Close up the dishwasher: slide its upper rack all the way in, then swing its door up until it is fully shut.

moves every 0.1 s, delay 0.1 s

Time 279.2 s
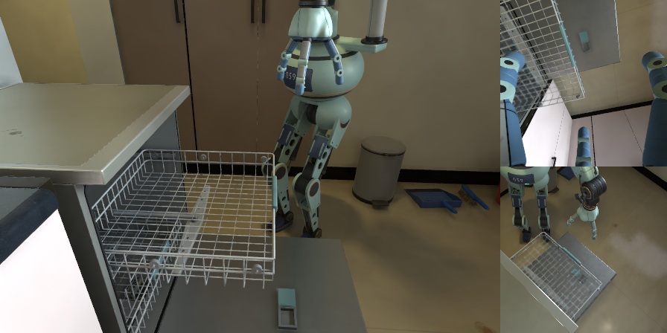C528 R533533426500600500566500425142t500418647i571541647m429541647e544422498

hold
R502504500503505503500
R506509501508513509500
R510515502511519516500
R512519502510524522500
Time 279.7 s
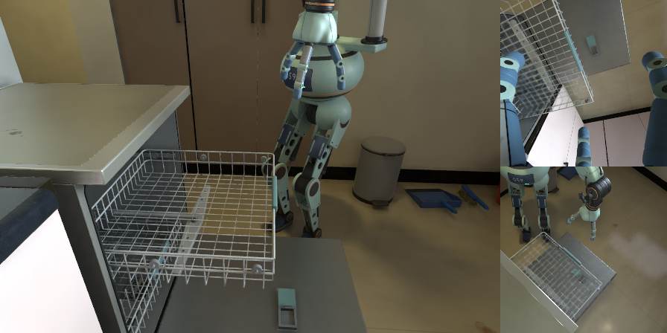C528 R535536427492599508555511417142t500418647i571541647m429541647e546424496

R513521503506526527500
R513522503501524530500
R513522504495522532500
R513521504489519532500
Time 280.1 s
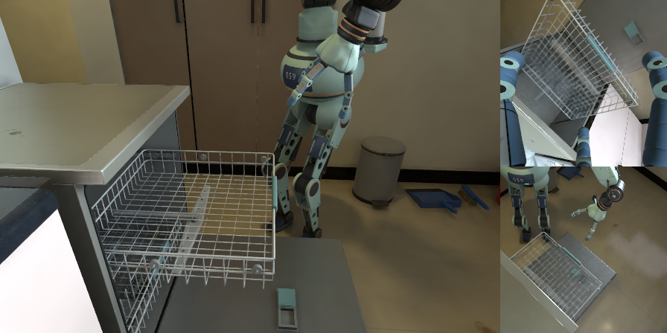C528 R539545429459588524513531406142t500418647i571541647m429541647e557437486

R513521505483515531500
R512521505477512530500
R512520505473508527500
R511520505470505524500
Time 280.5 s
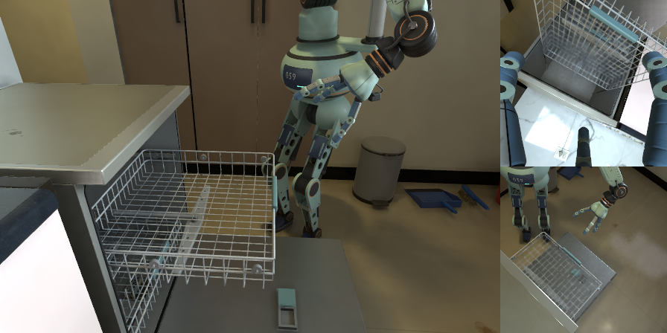C528 R544554431427567514482502402142t500418647i571541647m429541647e571448481

R510517505471502518500
R508514504474499513500
R504508503482499507500
R502504502
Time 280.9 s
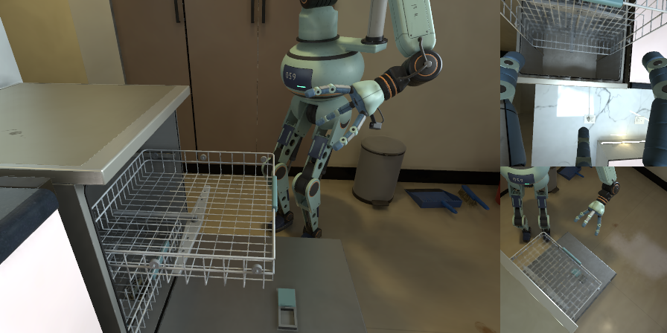C528 R547560432413548493485459410142t500418647i571541647m429541647e582456479

hold
R500500500500500500500
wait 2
R500502500
R500506501e499506500
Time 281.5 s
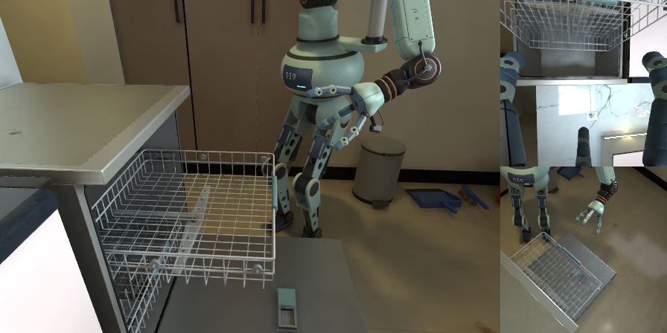C528 R548560432412547491486456411142t500418647i571541647m429541647e583457479

R501510501e499511501
R501514502e498515502
R501516501e497518502
R499521500e497522502
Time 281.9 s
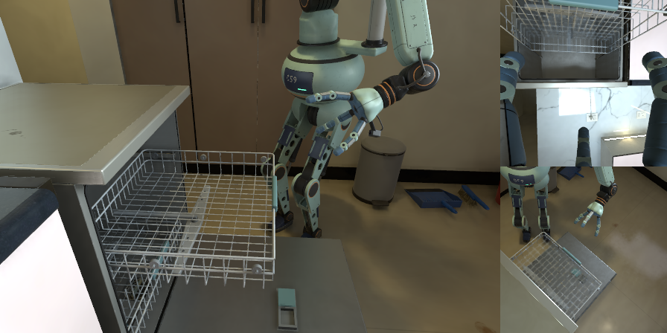C528 R548566433412547491485456411142t500418647i571541647m429541647e582463480

R499523499e498525501
R500523499e498525501
R500522499e498524501
R499521499e498523501
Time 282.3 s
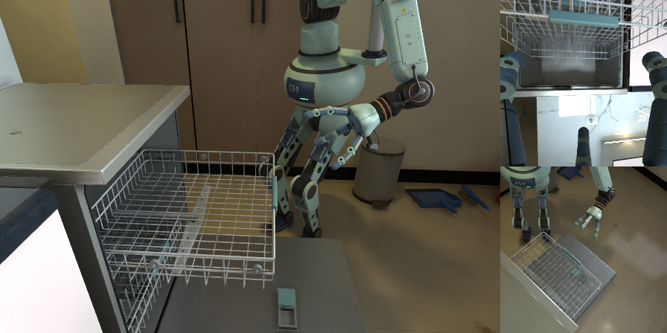C528 R548575433412547491485456411142t500418647i571541647m429541647e582472480

R499523500e498524500
R499522500e499523500
R500522500e499522500
R500519499e499520500
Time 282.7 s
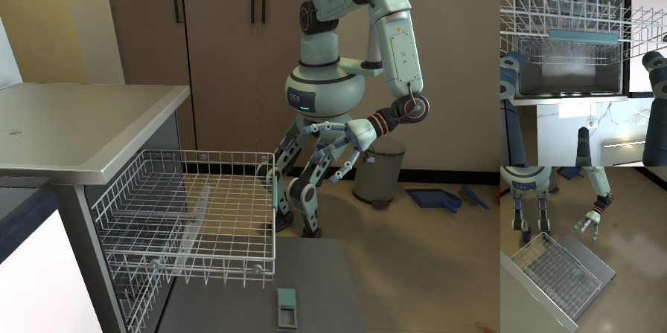C528 R548585433412547491485456411142t500418647i571541647m429541647e581482480

R500520500e499521500
R500522500e498522499
R500523500e498523499
R499523499e498523499
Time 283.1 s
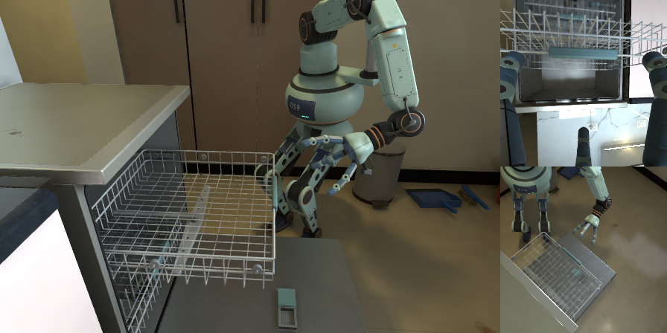C528 R548594433412547491486456411142t500418647i571541647m429541647e580491480

R499522500e498521499
R500519500e498519499
R500520500e498520499
R500521500e497521498
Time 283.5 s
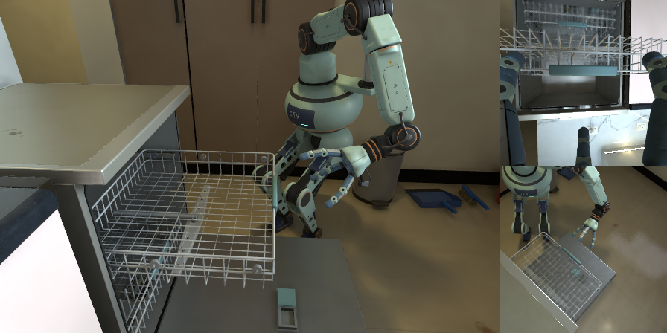C528 R547605432412547491485456412142t500418647i571541647m429541647e579503480

R500523499e497523498
R500523499e497523497
R500520500e497520498
R500518500e497519498
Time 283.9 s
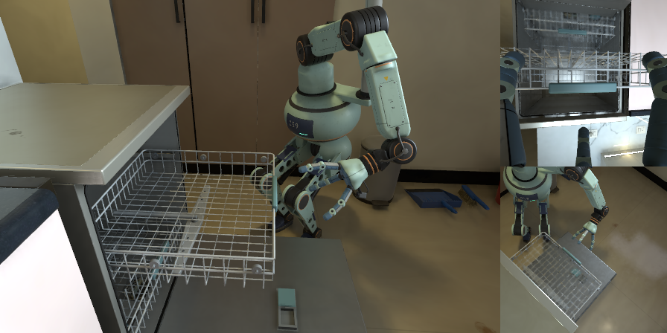C528 R547614432412547491485456411142t500418647i571541647m429541647e578511479

R499520500e497520497
R499518500e497518498
R500518500e497518498
R500517500e497517498
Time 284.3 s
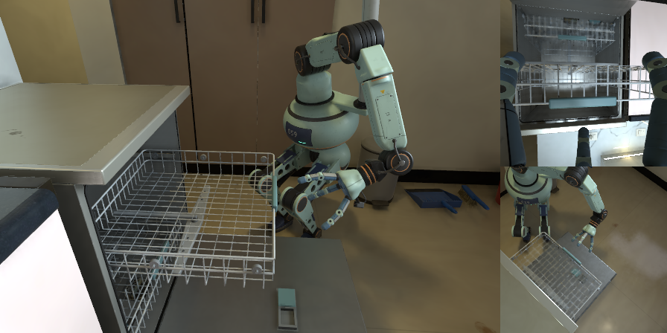C528 R547623432412547491486456411142t500418647i571541647m429541647e576521478

R500514500e498514499
R501510500e499510499
R501506500
hold
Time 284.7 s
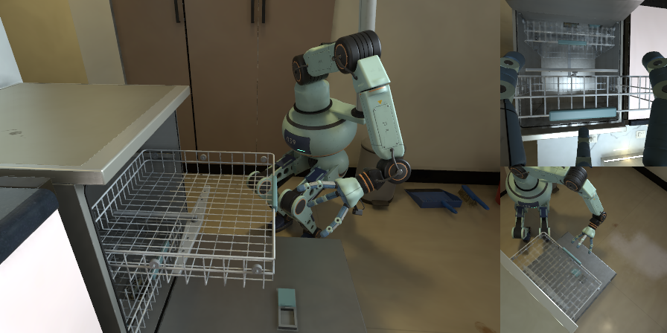C528 R547628432412547491486456411142t500418647i571541647m429541647e576525477

hold
hold
R485502499
R471503498
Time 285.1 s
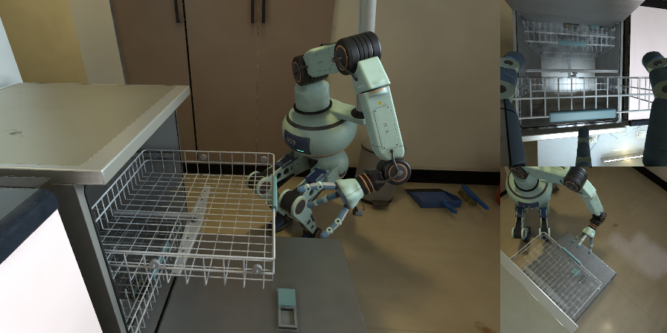C528 R547628432412547491486456411142t500418647i571541647m429541647e576525477

R466503499
R468502500
R469502501
R468502502
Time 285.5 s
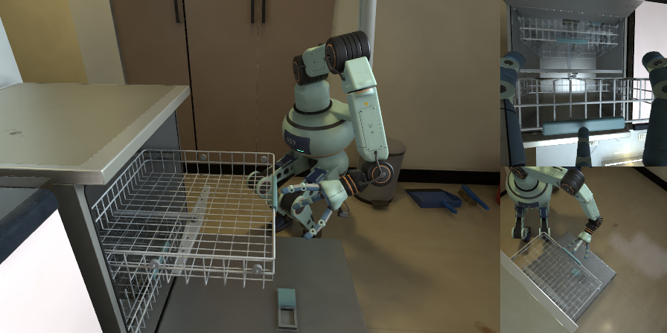C528 R533629432412547491486456411142t500418647i571541647m429541647e566525476

R458502503500501500500
R447502504
R441502505
R441501505m498500500
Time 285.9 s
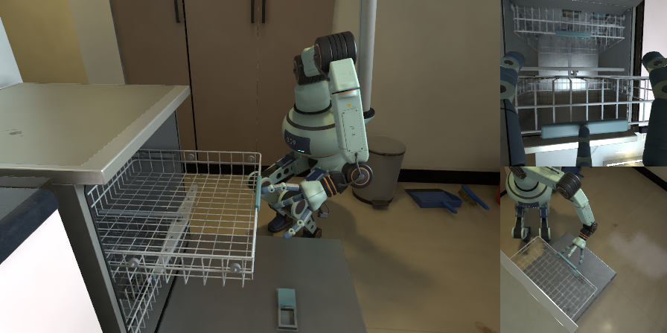C528 R518630433411544491487455412142t500418647i571541647m430541647e558525476

R441501505
R440500505m497499500
R440500505m497498499
R440500505m496498499
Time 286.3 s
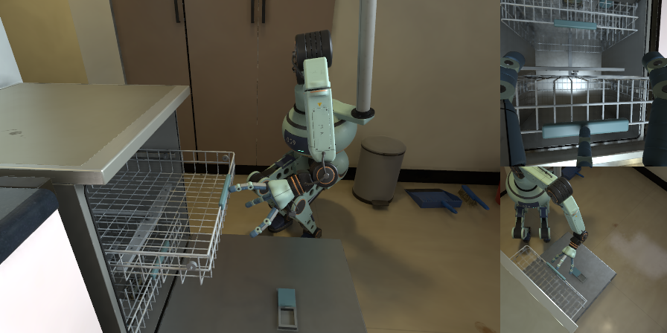C528 R495630435411544491487456411142t500418647i571541647m431542647e543524478

R440501505
R440501505m495497499
R440500505
R441500505m495496499
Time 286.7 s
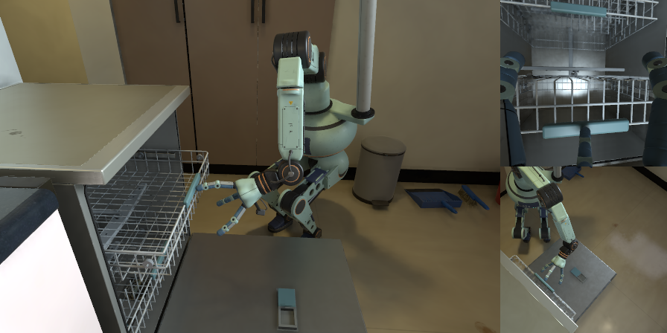C528 R471630437411544491487456411142t500418647i571541647m431543647e529525482

R443500505m494496499
R447500505
R458500505m494495499
R467500504
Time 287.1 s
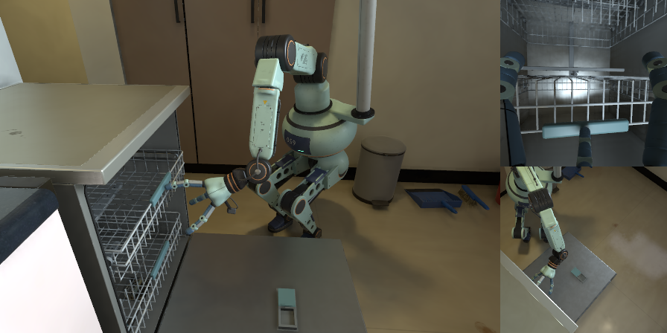C528 R447630438411544491487456411142t500418647i571541647m431543647e516528487

R473502503499501497500m493494498
R476503504
R500501500500500499500m493494499
hold
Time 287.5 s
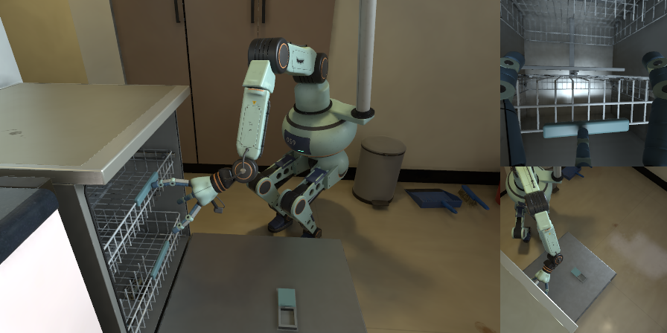C528 R441630439411544491488456411142t500418647i571541647m427540646e514529488

hold
Rm501498500
Rm501499500
Rm502499501
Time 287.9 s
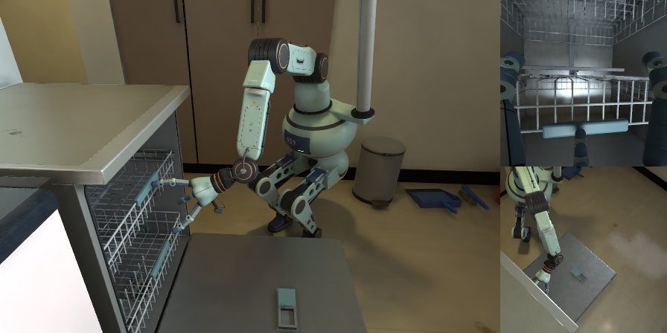C528 R442630439411544491488456411142t500418647i571541647m424538646e515529488

R511500498m503499501
R527500497498501499500m503500501
R542500497498501499500m503503501
R551501497499500498500m502504500
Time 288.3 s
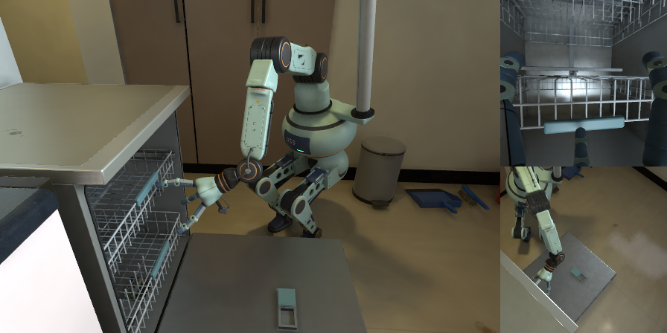C528 R447630438411544491487455411142t500418647i571541647m427537646e517527487

R554503499500500497500
R553505502501500497500
R552509505501500496500
R552512507500500495500
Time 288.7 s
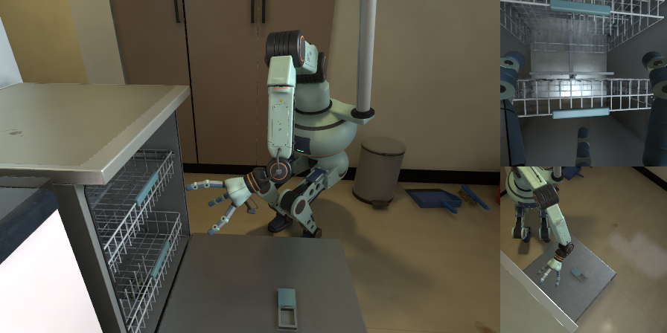C528 R470631438412547490486456412142t500418647i571541647m429541646e528523483

R551514509501499494500
R550515510501499493500
R550516511501500492500
R549516512501500492500
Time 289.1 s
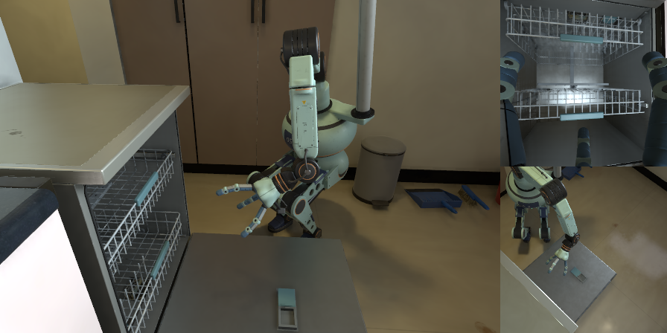C528 R495638442418556490482458411142t500418647i571541647m429541646e541522480

R549516512501499492500
R549516512501499492500
R550517512502499492500
R549516512502499492500
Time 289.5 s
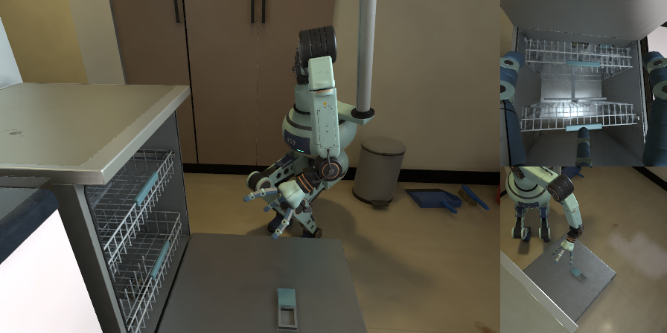C528 R518645448425565490479461410142t500418647i571541647m429541646e552522478

R549516512501499492500
R549516512501500492500
R549516512501500492500
R549516511501499492500
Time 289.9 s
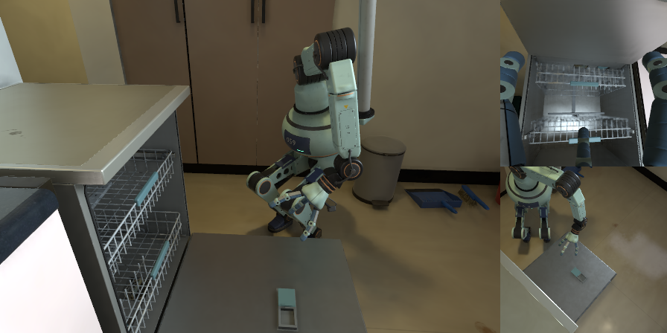C528 R537652453432572490476465409142t500418647i571541647m429541646e561523477

R549516512502499492500
R550516512502499492500
R549516512501499492500
R549516512501499492500
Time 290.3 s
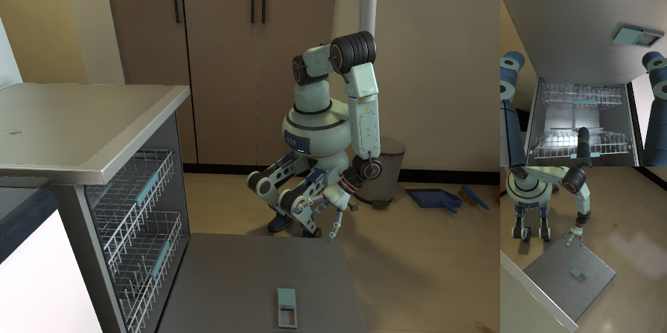C528 R562660458442581491474470408142t500418647i571541647m429541646e578526477

R549516512501499492500
R549516512502499492500
R549517513502499491500
R549517514501499491500
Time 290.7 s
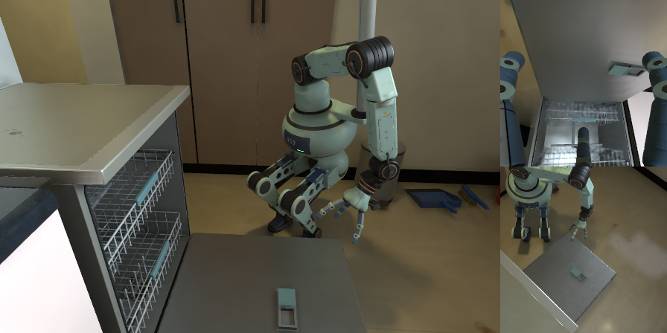C528 R584667464451587492472475407142t500418647i571541647m429541646e590530479

R548519515501499492500
R546521516502499492500
R541525519502498492500
R536529523501497492500
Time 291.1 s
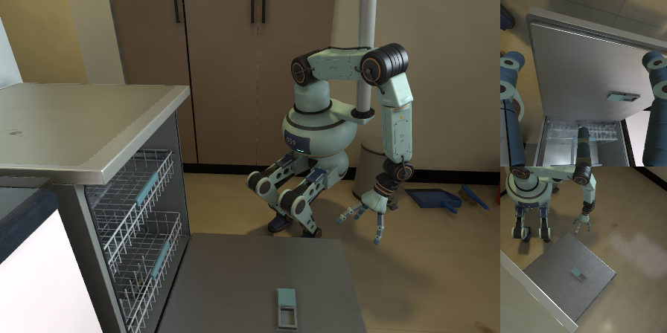C528 R602675470460592492470479407142t500418647i571541647m429541646e600535482

R531533527501497492500
R526536529502497493500
R522538530502497494500
R519538531501497494500
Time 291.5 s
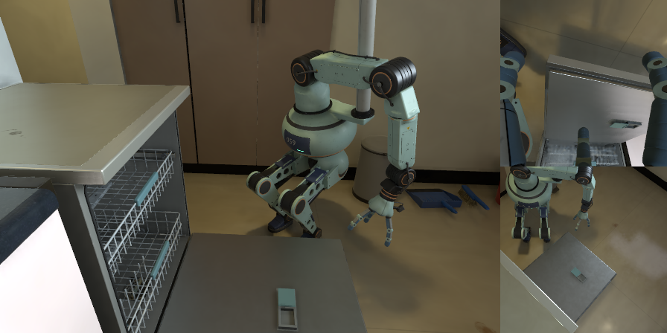C528 R617689481470595493473485405142t500418647i571541647m429541646e610546486

R515534528501497494500
R513528522501497495500
R508517514
R503506505
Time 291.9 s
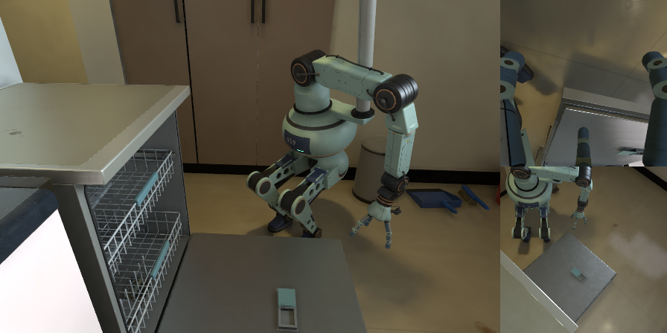C528 R624704493478597493476488404142t500418647i571541647m429541646e617559490

hold
hold
R499514501501499500500
R498530502501498500500
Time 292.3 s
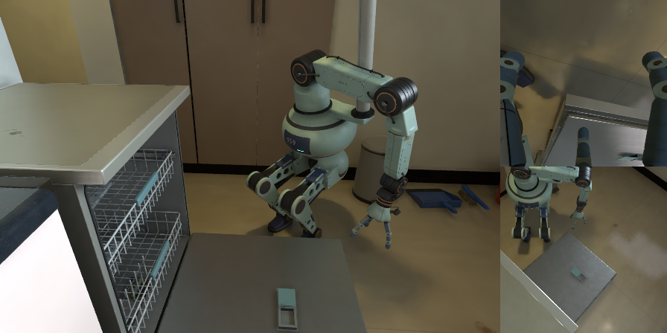C528 R625706495479597493476488404142t500418647i571541647m429541646e617560491

R498539502
R498541500
R497543500
R496543499500501499500
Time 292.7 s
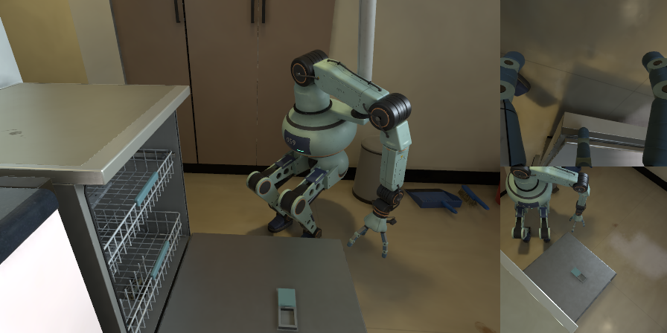C528 R624721495478597494478489403142t500418647i571541647m429541646e616576493

R493542498
R489541497
R485537496
R482533495499500500500
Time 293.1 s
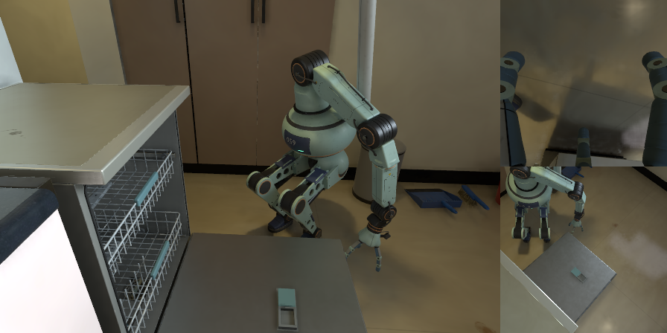C528 R621740495479598495477490403142t500418647i571541647m429541646e610595498

R482523494
R482513494
R482507494
R484502495
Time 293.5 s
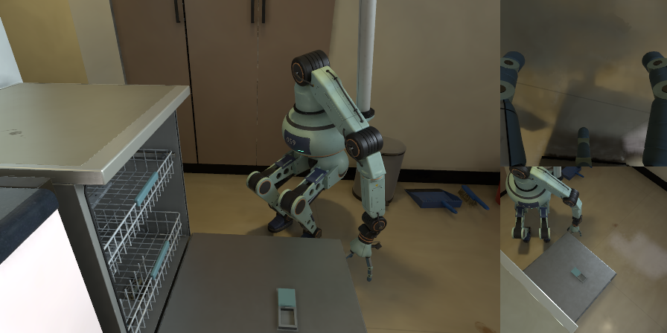C528 R613750492479598494477489403142t500418647i571541647m429541646e602605501

R492493497
R500483499
R503473499
R504466499
